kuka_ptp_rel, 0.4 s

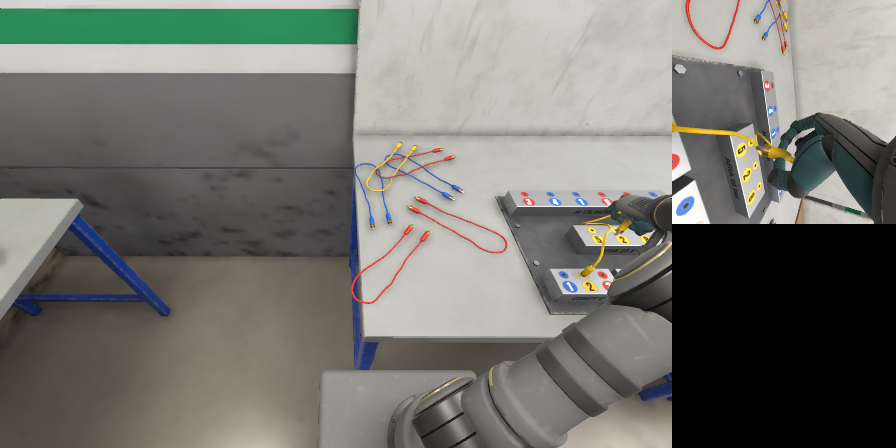R joints 65 33 10 80 41 32 -112, 436 -462 152, 13 -54 -83, 97 24 0, 3, tips 14 27 90, 19 47 92, 5 38 53. Torso joints 523. Base. Head 0 50. Camera 16 158 651, 64 0 -77, 0 -100 0

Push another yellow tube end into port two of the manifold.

PTP_REL {A1 -13.15, A2 17.69, A3 -13.72, A4 -20.41, A5 -4.16, A6 -12.58, A7 11.63}
GRIP(0.0)
SET_thumb({thumb_x 1.0, thumb_y 0.7, thumb_z -0.5})
